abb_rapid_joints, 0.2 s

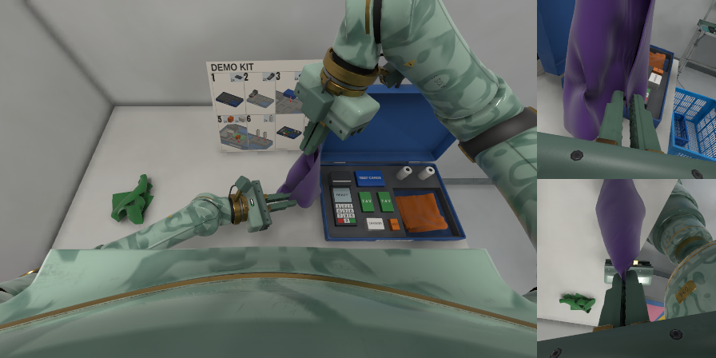R joints 64 26 -52 123 147 -145 -157, 319 -73 362, -14 21 -97, -82 -57 0, 2. L joints 9 31 -58 114 65 -24 -33, 289 -55 173, 27 -92 -28, -96 -28 0, 9. Torso joints 454. Base. Head 0 63. Camera 96 0 671, 45 0 -89, 0 -100 0
T_ROB_R: MoveAbsJ [63.9,25.9,-52.2,123.4,146.5,-145.0,-156.9], vmax, fine, tool0;
T_ROB_R: g_MoveTo 2.0;
T_ROB_L: MoveAbsJ [9.0,31.3,-57.8,114.3,64.8,-24.5,-32.8], vmax, fine, tool0;
T_ROB_L: g_MoveTo 9.1;
Set_torso [454.2];
Set_base [0.0,0.0,0.0];
Set_head [-0.1,63.0];

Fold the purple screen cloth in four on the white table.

T_ROB_R: g_MoveTo 4.2;
T_ROB_L: MoveAbsJ [9.0,31.4,-57.8,114.2,64.8,-24.4,-32.8], vmax, fine, tool0;
T_ROB_L: g_MoveTo 9.5;
Set_base [0.0,0.1,0.0];
